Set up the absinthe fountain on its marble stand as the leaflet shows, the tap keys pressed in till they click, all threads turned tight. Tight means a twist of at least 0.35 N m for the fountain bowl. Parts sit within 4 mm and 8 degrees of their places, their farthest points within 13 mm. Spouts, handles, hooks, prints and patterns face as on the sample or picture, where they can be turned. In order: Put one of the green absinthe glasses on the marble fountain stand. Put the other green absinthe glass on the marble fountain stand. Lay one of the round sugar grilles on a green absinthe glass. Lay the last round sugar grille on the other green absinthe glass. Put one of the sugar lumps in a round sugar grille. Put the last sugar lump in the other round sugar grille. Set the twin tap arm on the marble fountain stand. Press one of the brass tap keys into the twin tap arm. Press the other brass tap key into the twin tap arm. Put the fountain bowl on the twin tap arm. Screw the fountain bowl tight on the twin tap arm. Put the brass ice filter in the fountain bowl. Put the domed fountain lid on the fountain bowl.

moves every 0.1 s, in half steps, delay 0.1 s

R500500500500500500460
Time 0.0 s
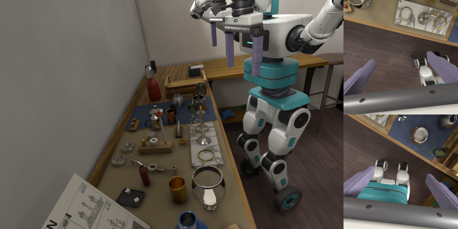C528 R559560528500600500469500595128e540512598 L553558420500600500469500595128e626508414

R492516514500500500460
R479542534500502500460
R469562549500504500500
R465568556500504500467
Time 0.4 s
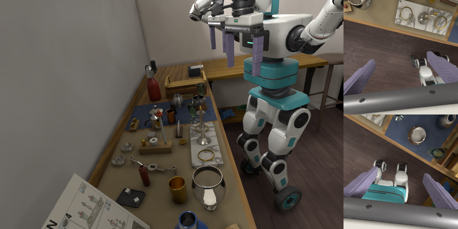C528 R556566533500600500470500595102e539516603 L553558420500600500469500595128e626508414

R467570557500504500500e498548567
R468570555500504500500e505546566
R465570556
R465570556502504501500
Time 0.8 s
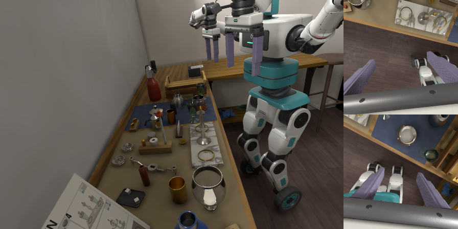C528 R548582546500600500473500596080e538527618 L553558420500600500469500595128e626508414

R465568556502504501500
R465568556500504500500
R465570556500504500500
R467570557
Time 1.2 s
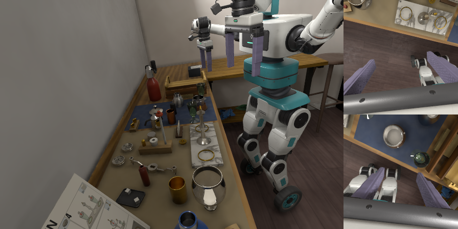C528 R540597558501600500476501597080e542539632 L553558420500600500469500595128e626508414

R467570557502504501500e536536551
R466570554e538528548
R474568545499504502500
R481562531
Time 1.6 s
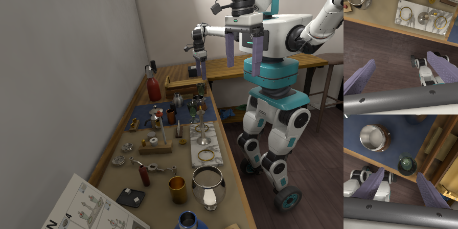C528 R533613571501600500478500598080e550548643 L553558420500600500469500595128e626508414

R490544515502502501500
R495518504
hold
hold
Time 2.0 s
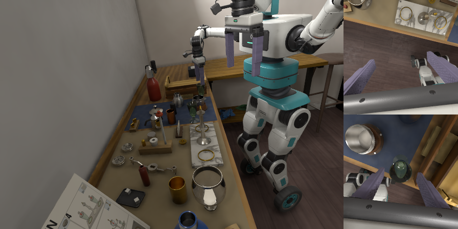C528 R531621574500600500479500598080e552551646 L553558420500600500469500595128e626508414

R500502500
R500518500
R500536500500500500497
R500536500
R500528500
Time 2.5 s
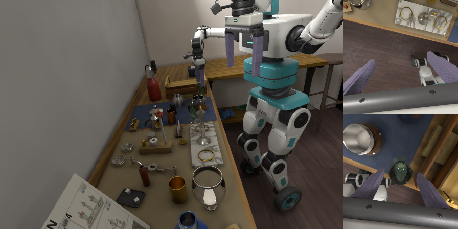C528 R531625574500600500479500598080e552553646 L553558420500600500469500595128e626508414

R500516500
R500504500499500502497
hold
R500498500500500500497
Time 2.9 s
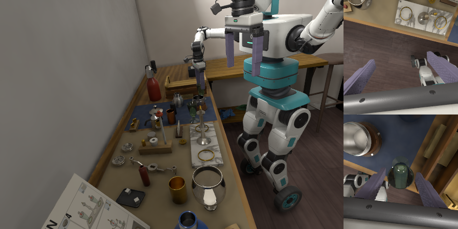C528 R531629574500600500479500598074e552554646 L553558420500600500469500595128e626508414

hold
R500500500500500500497
hold
R500500500500500500497
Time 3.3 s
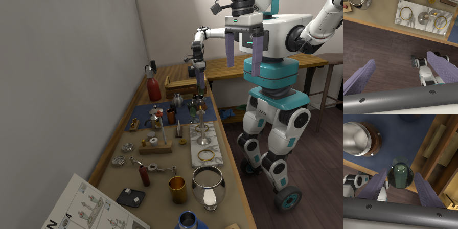C528 R531629574500600500479500598068e552554646 L553558420500600500469500595128e626508414

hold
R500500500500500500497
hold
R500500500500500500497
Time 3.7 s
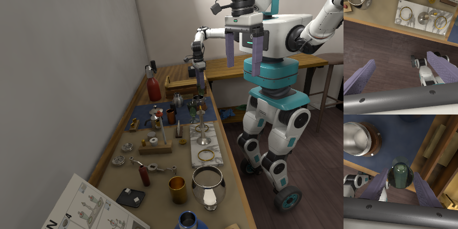C528 R531629574500600500479500598062e552554646 L553558420500600500469500595128e626508414

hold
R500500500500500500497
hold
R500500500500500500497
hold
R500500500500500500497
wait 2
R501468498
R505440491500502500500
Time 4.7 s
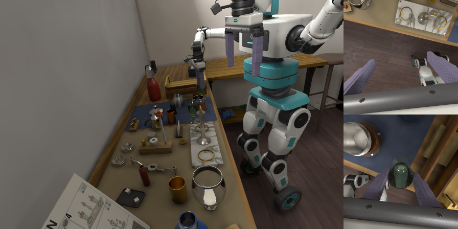C528 R531629574500600500479500598059e552554646 L553558420500600500469500595128e626508414

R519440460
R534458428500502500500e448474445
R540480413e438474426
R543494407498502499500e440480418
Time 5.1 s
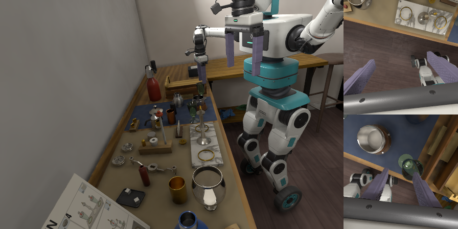C528 R535617565499600500481500598060e546549640 L553558420500600500469500595128e626508414

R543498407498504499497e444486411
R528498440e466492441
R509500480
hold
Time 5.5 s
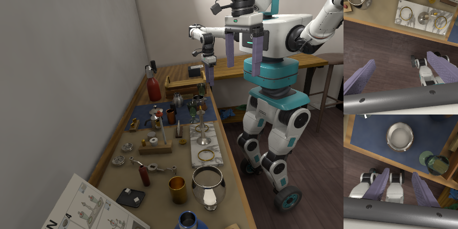C528 R544616547499600501482499598056e535546622 L553559420500600500469500595128e626508414

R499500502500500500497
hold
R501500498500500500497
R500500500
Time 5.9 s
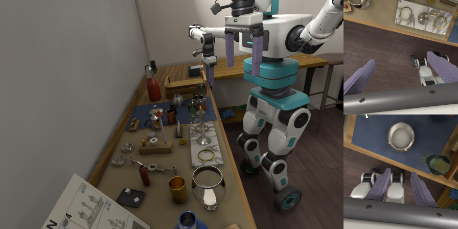C528 R544616547499600500482499598050e535546622 L553558420500600500469500595128e626508414

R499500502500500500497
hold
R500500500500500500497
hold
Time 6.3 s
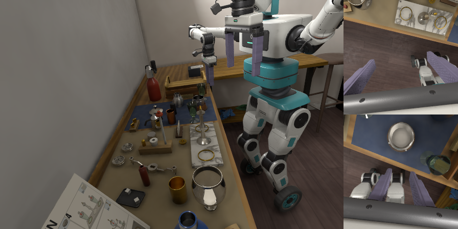C528 R544616547499600500483500598044e535546622 L553558420500600500469500595128e626508414

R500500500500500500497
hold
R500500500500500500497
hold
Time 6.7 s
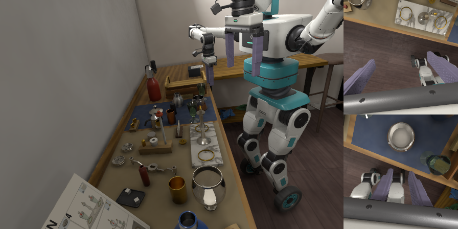C528 R544616547499600500483500598038e535546622 L553558420500600500469500595128e626508414

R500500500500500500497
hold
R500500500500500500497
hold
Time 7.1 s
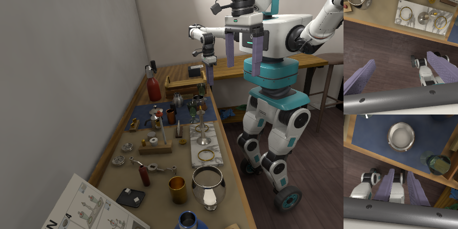C528 R544616547499600500483500598032e535546622 L553558420500600500469500595128e626508414

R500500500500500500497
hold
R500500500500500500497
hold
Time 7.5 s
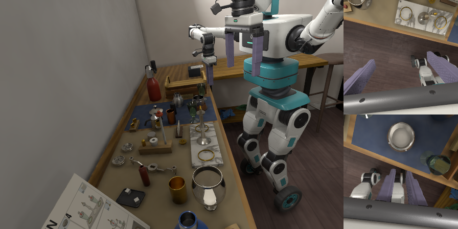C528 R544616547499600500483500598026e535546622 L553558420500600500469500595128e626508414

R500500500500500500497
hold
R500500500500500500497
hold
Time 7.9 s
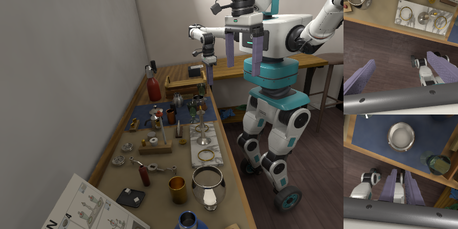C528 R544616547499600500483500598020e535546622 L553558420500600500469500595128e626508414

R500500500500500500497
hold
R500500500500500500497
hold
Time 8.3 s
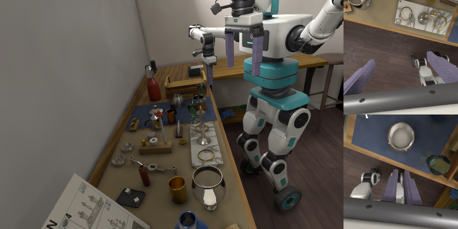C528 R544616547499600500483500598014e535546622 L553558420500600500469500595128e626508414

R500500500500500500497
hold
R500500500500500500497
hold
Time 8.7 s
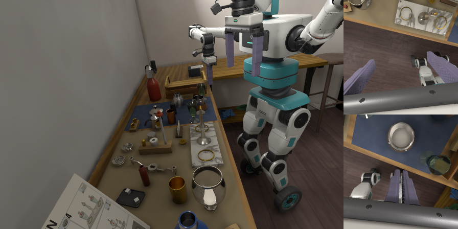C528 R544616547499600500483500598007e535546622 L553558420500600500469500595128e626508414

R496500507500500500540
R483500536500498500540
R468500567500498500540
R460502587500498500540
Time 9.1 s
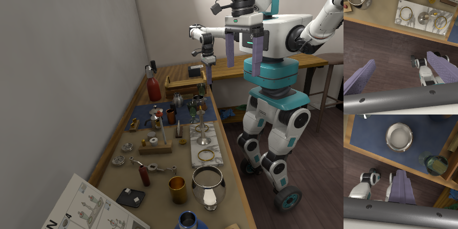C528 R543616549499600500482500598000e537546626 L553559420500600500469500595128e626508414

R458506591500496500540
R465520574500496500536
R477530551
R488520526
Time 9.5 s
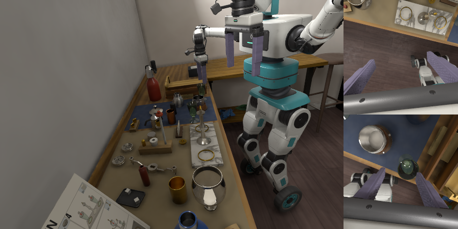C528 R534618569500600499480501598080e549551643 L553558420500600500469500595128e626508414

R496506507
hold
hold
R501520498501500498500
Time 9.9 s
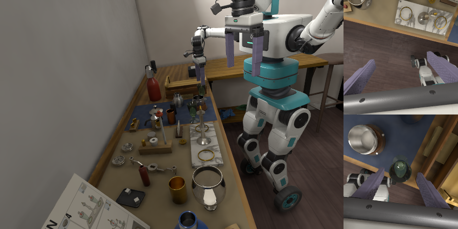C528 R532621572500600500480500598080e552552645 L553558420500600500469500595128e626508414

R501538498501500498496
R500538500
R500528500e500502500
R500516500
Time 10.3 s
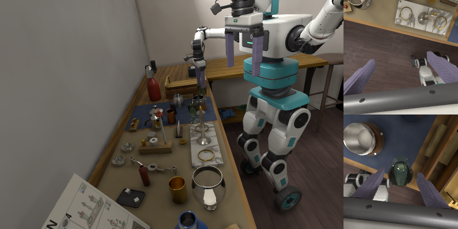C528 R532626572501600500480500598080e551554644 L553559420500600500469500595128e626508414

R498504499500500500496
hold
R500498500500500500496
hold
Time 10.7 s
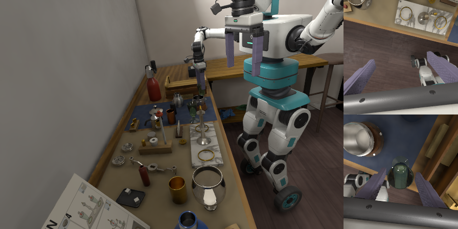C528 R532629572501600500480500598072e551554644 L553558420500600500469500595128e626508414

R500500500500500500496
hold
R500500500500500500496
hold
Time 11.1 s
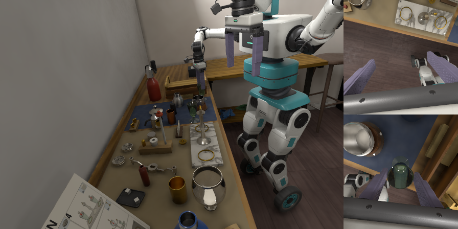C528 R532629572500600500480500598064e551554644 L553558420500600500469500595128e626508414

R500500500500500500496
hold
R500500500500500500496
hold
R500500500500500500505
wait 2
R501468498500504500500
R505440491500508500500
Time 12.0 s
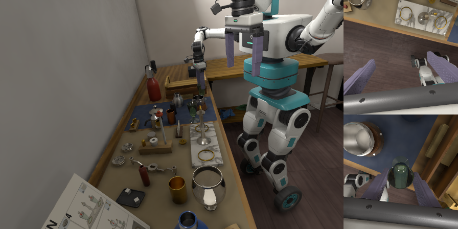C528 R532628572501600501480500598059e551554644 L553558420500600500469500595128e626508414

R518440462499518502500
R534458429500526500500
R540476413500528500500e440476427
R542490409498528499500e443478417
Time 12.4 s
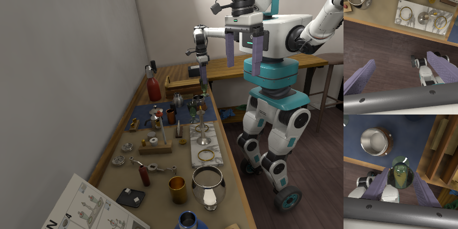C528 R537617561500600501495499600059e545550638 L553558420500600500469500595128e626508414

R543498407498528499500e446482410
R541500406498528499500e452486399
R533498404498530499500e460486397
R525498402498530499500
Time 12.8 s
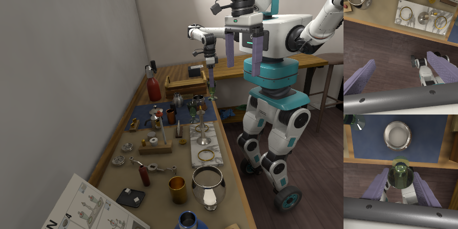C528 R545616543500600501514499599059e533545617 L553559420500600500469500595128e626508414

R515500401498532499500
R502500399497532501500
R486498399497532501500
R471498402499532502500
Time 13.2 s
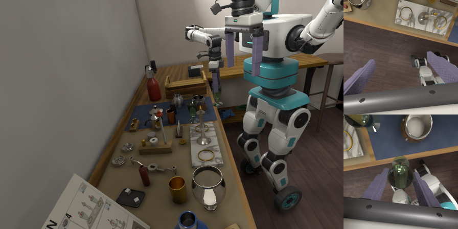C528 R549616518501600500540499592059e527544593 L553558420500600500469500595128e626508414

R455498410499532502500
R445498416497530501500
R436500420497530501500
R430500424499528502500
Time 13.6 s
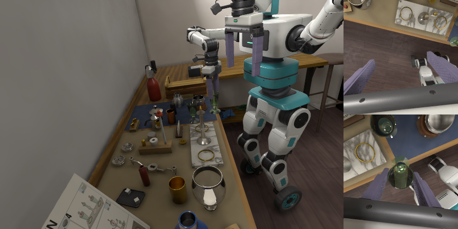C528 R539616498501600500561499579059e528544575 L553558420500600500469500595128e626508414

R427498424499528502500
R429498425499528502500
R432500432499524502500
R442500444498522504500
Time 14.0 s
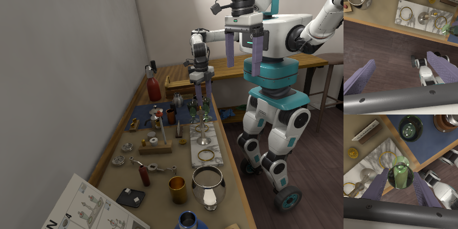C528 R526616483501600501575498566059e533546557 L553558420500600500469500595128e626508414

R463498467
hold
hold
hold
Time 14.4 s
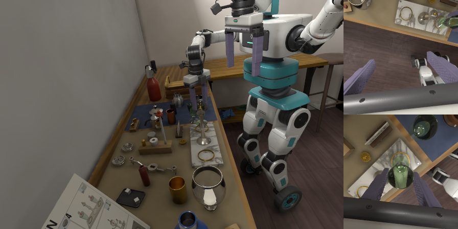C528 R518616475500600500581500559059e538548547 L553558420500600500469500595128e626508414

hold
hold
R497516501
R495532502
R497534501
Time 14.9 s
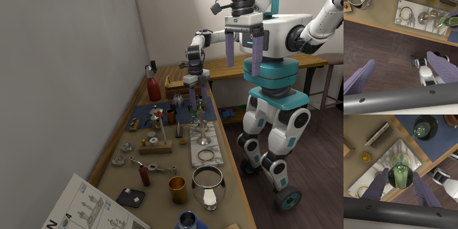C528 R518617475500600500581500559059e538548548 L553558420500600500469500595128e626508414

R499528502
R500520500
R500514500
R500508500
